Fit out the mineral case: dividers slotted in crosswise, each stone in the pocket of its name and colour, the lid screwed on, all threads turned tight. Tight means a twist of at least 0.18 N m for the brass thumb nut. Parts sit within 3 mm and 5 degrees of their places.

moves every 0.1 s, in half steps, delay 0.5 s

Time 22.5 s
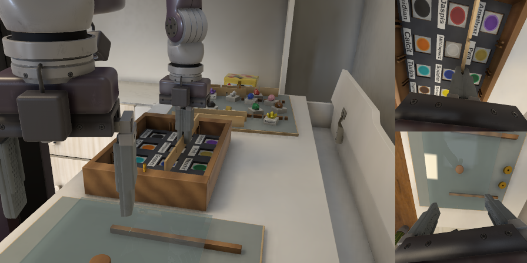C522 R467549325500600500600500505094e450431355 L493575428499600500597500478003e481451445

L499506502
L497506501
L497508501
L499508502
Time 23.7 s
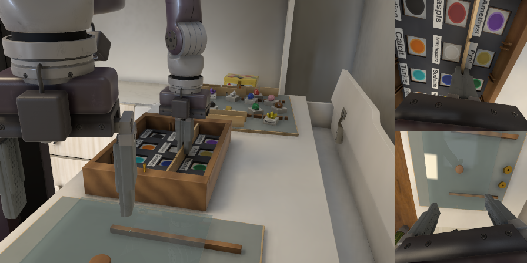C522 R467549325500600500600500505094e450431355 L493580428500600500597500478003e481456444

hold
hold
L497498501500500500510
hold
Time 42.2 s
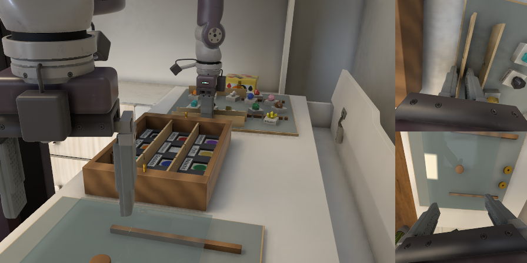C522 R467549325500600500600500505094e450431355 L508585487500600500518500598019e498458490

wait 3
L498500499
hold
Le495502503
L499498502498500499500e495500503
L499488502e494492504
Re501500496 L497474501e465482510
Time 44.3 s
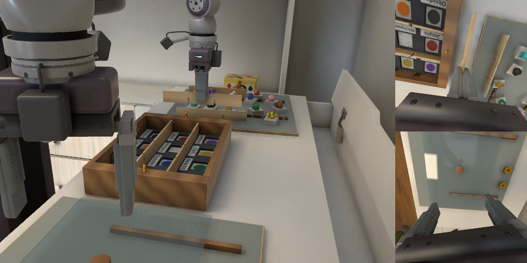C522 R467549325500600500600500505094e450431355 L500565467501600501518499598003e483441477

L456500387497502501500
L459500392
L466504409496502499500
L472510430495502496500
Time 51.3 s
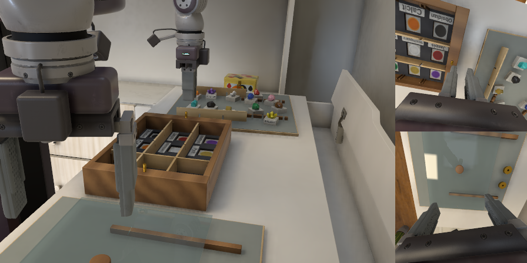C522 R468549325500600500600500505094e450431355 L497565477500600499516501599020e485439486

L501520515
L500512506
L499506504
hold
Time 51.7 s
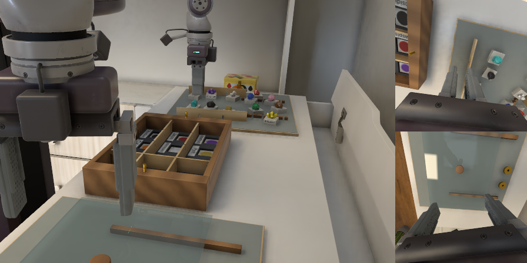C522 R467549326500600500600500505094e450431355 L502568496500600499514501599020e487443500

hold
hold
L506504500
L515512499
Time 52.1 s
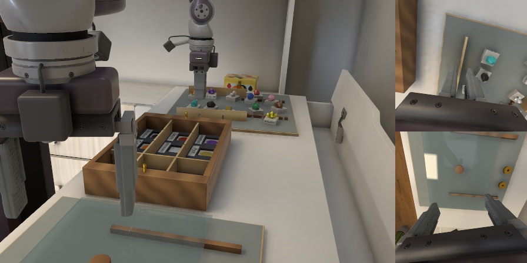C522 R468549325500600500600500505094e450431355 L502572499500600500514500599020e490446501

L528524497
L537534497
L528540498
L515540499
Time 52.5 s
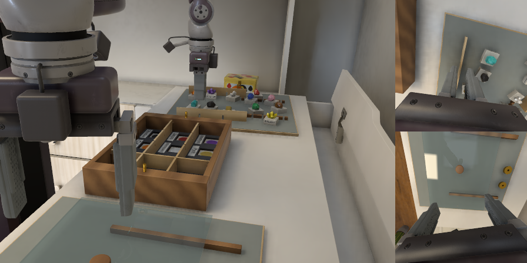C522 R467549325500600500600500505094e450431355 L503572500501600500514500599020e490446500

L506530500
L499518502
L497508501
hold
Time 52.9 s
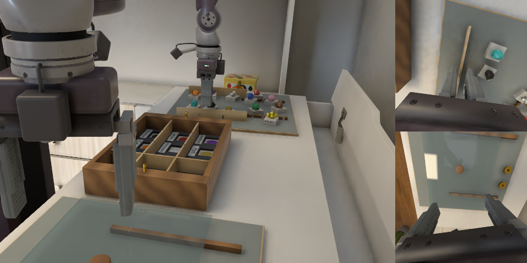C522 R468549325500600500600500505094e450431355 L509578499500600500514500599020e494454500

hold
L499498502498500499480
hold
hold
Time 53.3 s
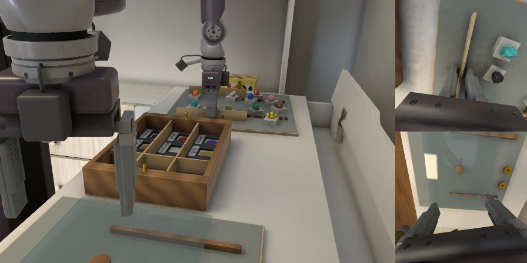C522 R467549325500600500600500505094e450431355 L510584498500600500514500599020e495459500

hold
hold
hold
L499484502
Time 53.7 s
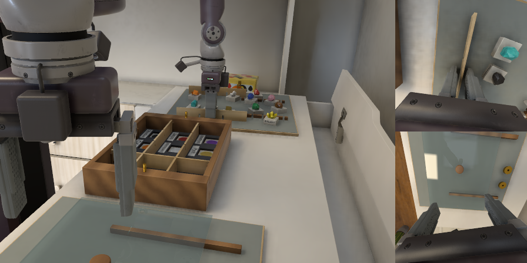C522 R467549325500600500600500505094e450431355 L511584498501600499514500599003e495459500

L499466502
L497450501
L496438499
L491436482
L483442461
L472460430499502502500
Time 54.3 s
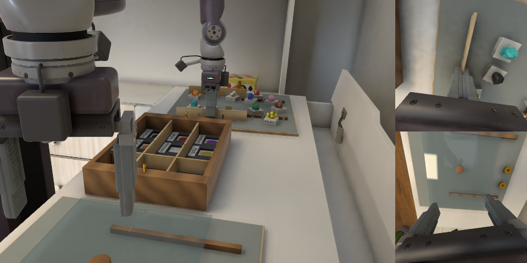C522 R468549325500600500600500505094e450431355 L511582498501600499514501599003e494456500

L461480406499504502500
L458492394499506502500
Re501500498 L459498392e462502423
L455500391498504499500
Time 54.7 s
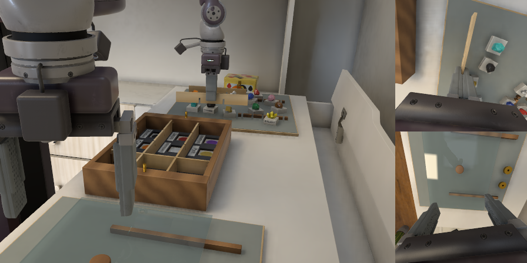C522 R467549326500600500600500505094e450431355 L509569495501600499514500599003e490443497

L455498391498504499500
L455500391497504501500
L457500392497504501500
L458500396497504501500
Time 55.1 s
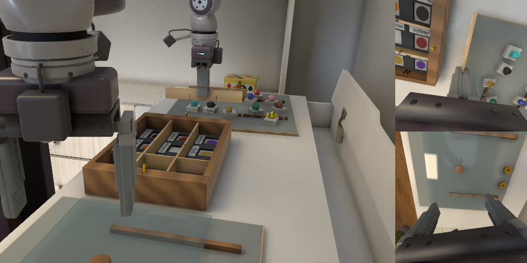C522 R467549325500600500600500505094e450431355 L502565475501600500517499599003e484441480

L461502406497504501500
L469508425496504499500
L477514447495502496500
L487514469496500494500
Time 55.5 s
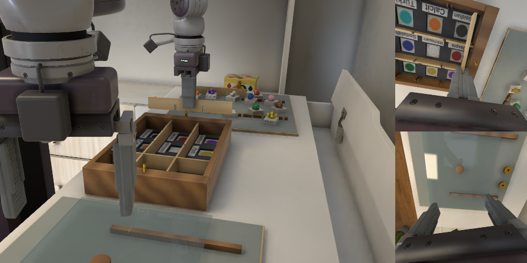C522 R467549325500600500600500505094e450431355 L493565451501600501519499598003e475442465

L494512487497500495500
L496508499
L499504502
hold
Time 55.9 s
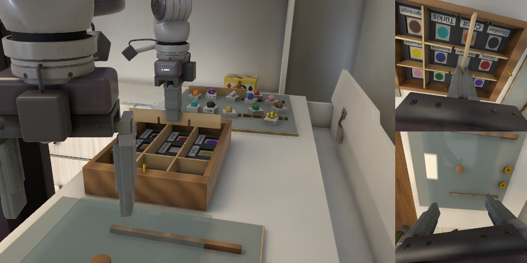C522 R467549325500600500600500505094e450431355 L486566432502600500522500598003e468446455

hold
hold
L499504502
L499510502501500498500
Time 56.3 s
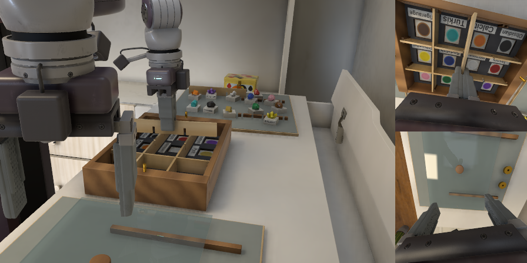C522 R467549325500600500600500505094e450431355 L485569429505600498522501598003e467448454

L499512502
L497510503
hold
L495502503499500502500
L497504503501500504500
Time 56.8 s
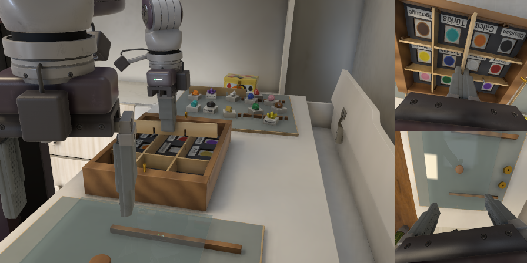C522 R467549325500600500600500505094e450431355 L485570429505600498522500598003e467449454

L499504502502500507500
L499504502
L499504502501500504500
L499504502
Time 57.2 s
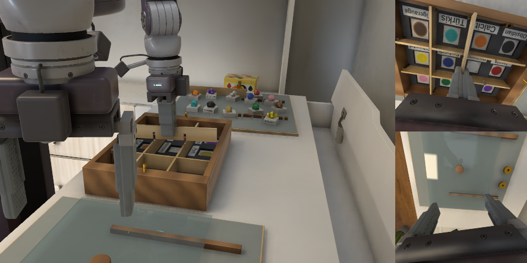C522 R467549325500600500600500505094e450431355 L485572429506600499522500598003e468450453

hold
hold
L499498502
hold
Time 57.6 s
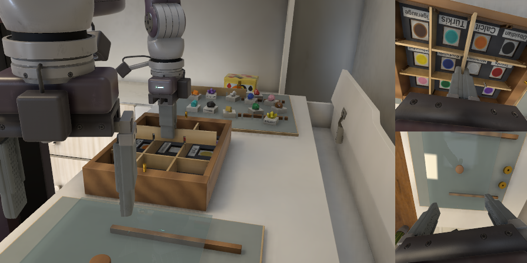C522 R467549325500600500600500505094e450431355 L485573429502600499522500598003e469452453

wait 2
L499500502
L499502504
L499506504
L499508502
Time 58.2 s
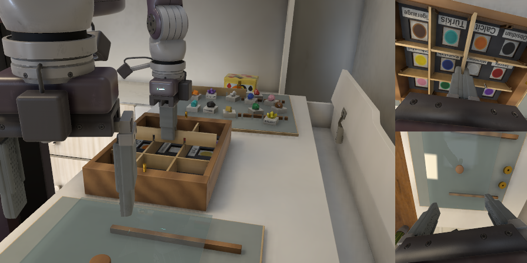C522 R467549325500600500600500505094e450431355 L485574429500600500522500598003e470452452

L497508501
L497508501
L499508502
L499506502
L499506502
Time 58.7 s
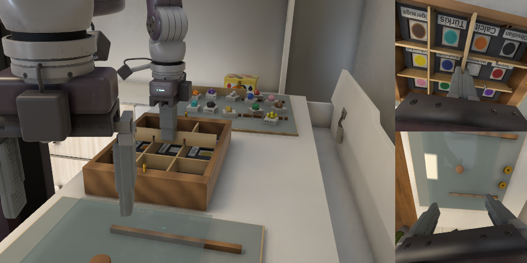C522 R467549325500600500600500505094e450431355 L485575429501600500522500598003e470453452

L499508502
L499508502
L499508502
L499506502
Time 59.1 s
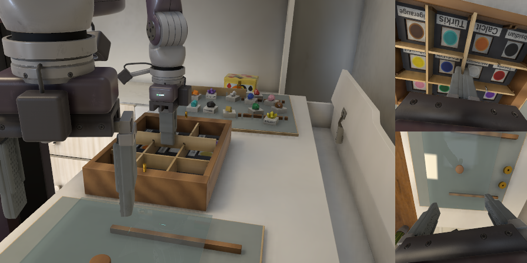C522 R467549325500600500600500505094e450431355 L485577429501600500522500598003e470455452

L499506502501500498500
L499508502
L499506502
L499502502
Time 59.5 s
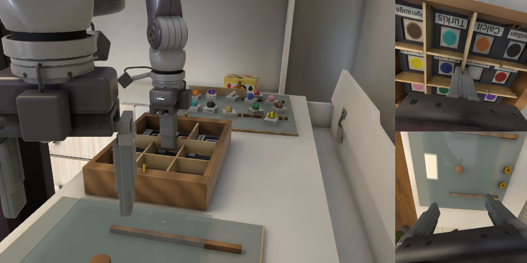C522 R467549325500600500600500505094e450431355 L485579429501600500522500598003e471457451

hold
hold
L499500502501500498510
hold
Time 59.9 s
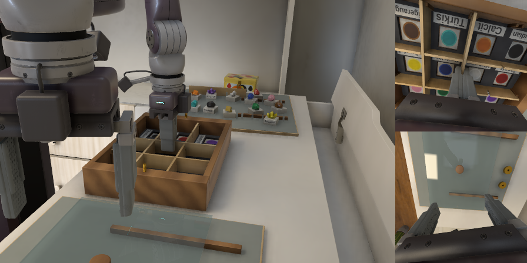C522 R467549325500600500600500505094e450431355 L485581429501600500522499598003e471459451

hold
L499498504498500499500
L499484504
L499462502
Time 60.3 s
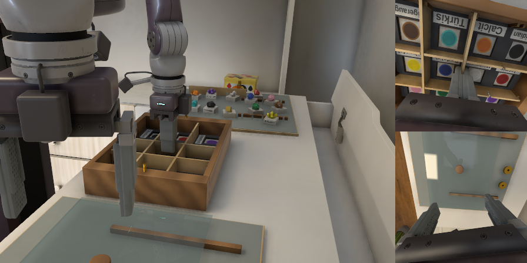C522 R467549325500600500600500505094e450431355 L485581429501600501522499598005e471459451

L497442501
L497434503
L502440521
L508458553
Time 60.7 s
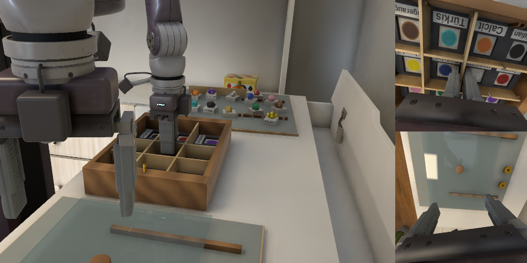C522 R467549325500600500600500505094e450431355 L485581430501600500522499598013e470458451

L515478585
L520490607499498502500
L522498621
L522500622
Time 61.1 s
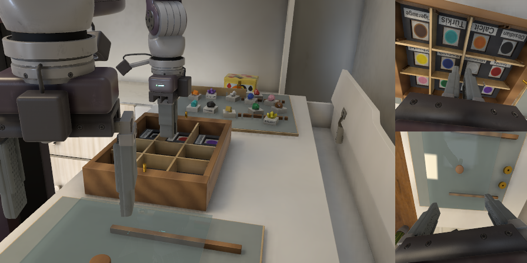C522 R467549325500600500600500505094e450431355 L485568430501600500522500597013e469446455

L522500622
Re501500498 L521500624503498499500e526496584
L521500624e522498589
Re501500498 L521500624e518500594
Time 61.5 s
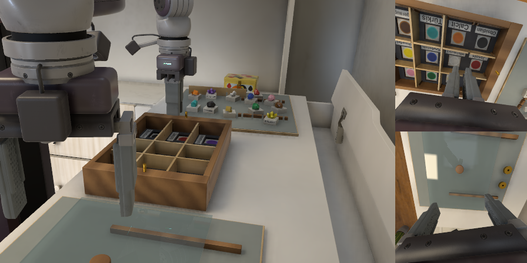C522 R467549325500600500600500505094e450431355 L489564449500600499522501598013e475440467

L524500623500498500500e509502597
Re501502498 L524500621e500504599
Re501500496 L524498623e497506596
L521500624
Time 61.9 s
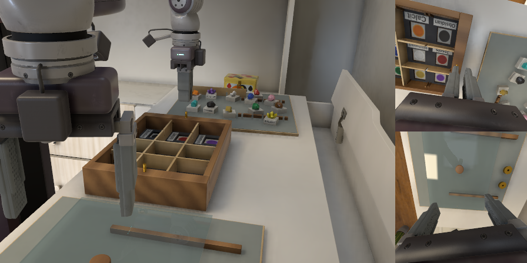C522 R467549325500600500600500505094e450431355 L494564475501600499521501598013e482438484

L520502626503498499500
L523502625
L523502625504498501500
L521504624
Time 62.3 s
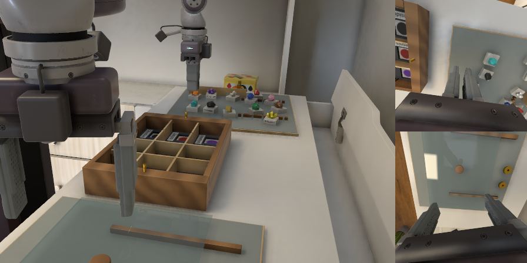C522 R468549325500600500600500505094e451431354 L499564501501600499520501598013e483439505

L520506622
L520510616503498499500
L518516600
L514520580
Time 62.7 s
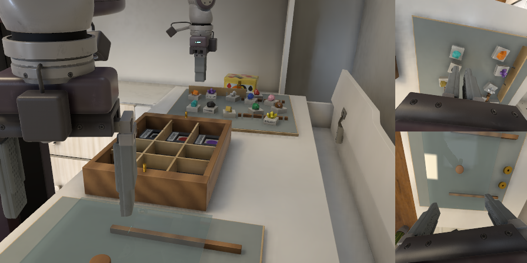C522 R468549325500600500600500505094e451431354 L504564528501600498519502598013e483441523

L510522554
L504522527
L499516510
L499508504
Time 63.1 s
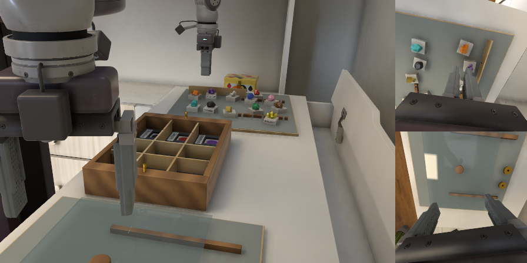C522 R467549326500600500600500505094e451431354 L509566553501600499518501598013e483447538

hold
hold
L498500499
hold
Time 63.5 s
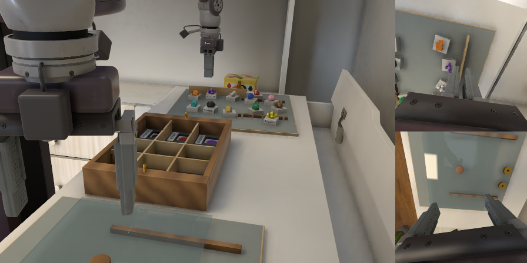C522 R468549326500600500600500505094e451431354 L511571562501600499518501598013e484453542

hold
hold
hold
hold
hold
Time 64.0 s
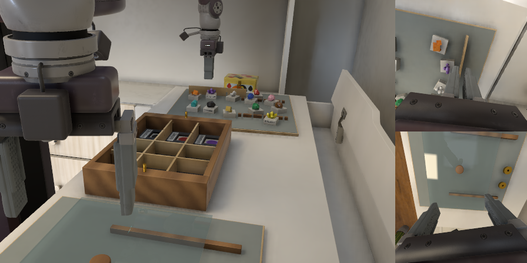C522 R468549326500600500600500505094e451431354 L511572563501600500518500598013e484453542

L504504499
L513510498
L525520495
L531528495500500500500
L527534496
L518534497500500500500
L508524501
L502514501
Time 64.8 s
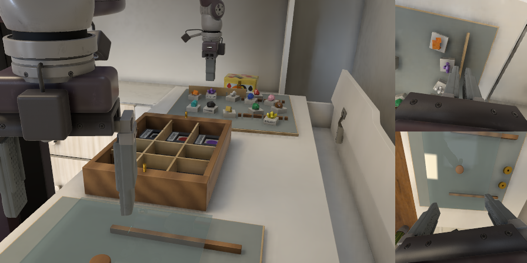C522 R467549326500600500600500505094e451431354 L514575562501600500518500598013e486457542

hold
L497500501
hold
L498498499500500500487
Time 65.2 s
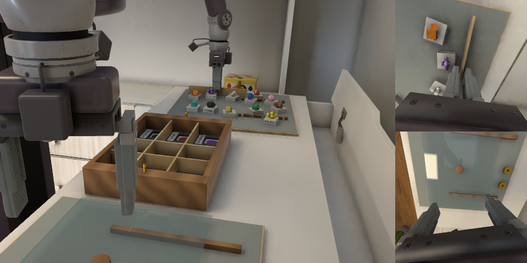C522 R468549326500600500600500505094e451431354 L518582561500600500518500598013e490464542

L500498500
hold
hold
hold
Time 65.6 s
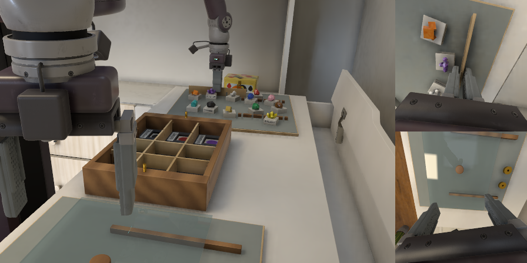C522 R467549326500600500600500505094e451431354 L518583561500600500518500598013e490465542

hold
L497484501
L497466501
L496450499
L497436495
L493434477
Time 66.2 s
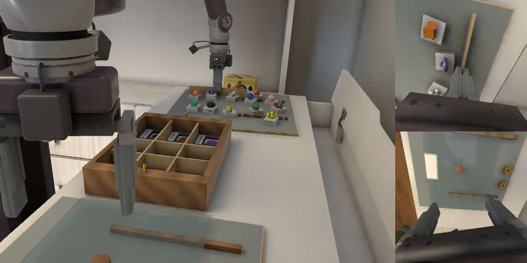C522 R468549326500600500600500505094e451431354 L518583561500600500518500598003e490465542

L484442451
L478462419
L471482394
L468494383498502499500
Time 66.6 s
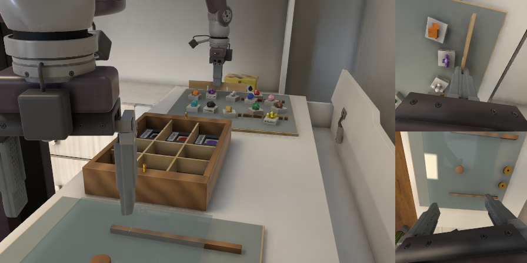C522 R468549326500600500600500505094e451431354 L518575561501600500518500598003e488456540

L466498382
L466500382497502501500
L466500382e495488425
L466500382e490492421
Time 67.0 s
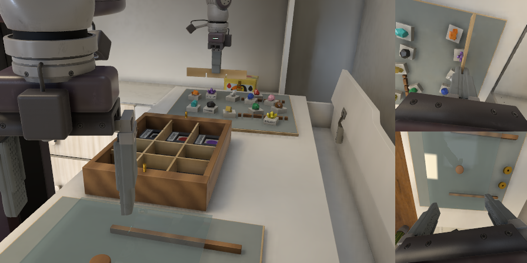C522 R467549326500600500600500505094e451431354 L515564548500600500518499598003e486444530

L465498380498502499500
L465498380
L466500382
L466500382497502501500
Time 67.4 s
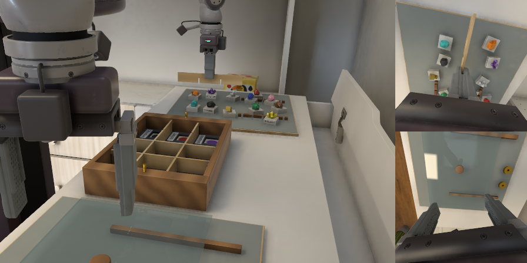C522 R467549326500600500600500505094e451431354 L508564522500600501519499598003e486440514

L467500380
L467500380
L466500382496502501500
L469500387
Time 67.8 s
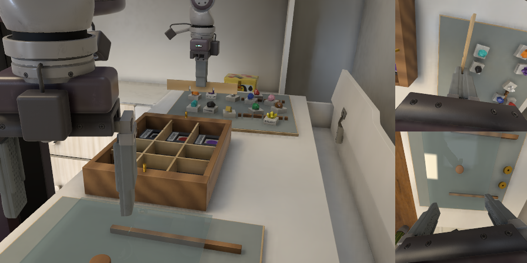C522 R467549325500600500600500505094e451431354 L502564496501600501520499598003e484439496

L470502396
L475506414496500499500
L483512436497502495500
L489514463497502495500
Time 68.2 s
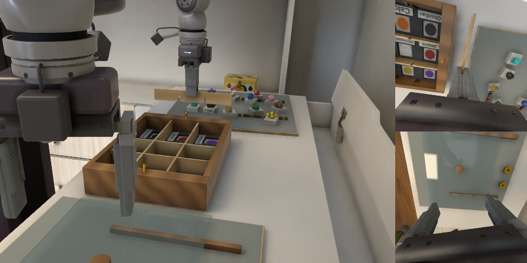C522 R467549325500600500600500505094e451431354 L495564470501600501521499598003e478439477

L495512484496500494500
L499508497
L499504502
hold
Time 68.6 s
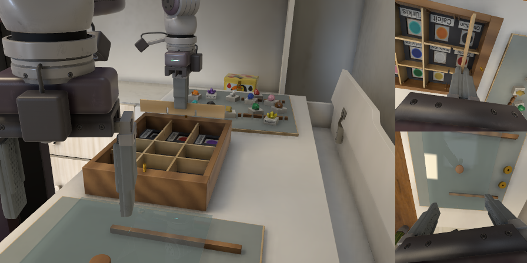C522 R467549325500600500600500505094e451431354 L490565449502600500522500598003e472442465

hold
hold
L499504502
L499510504
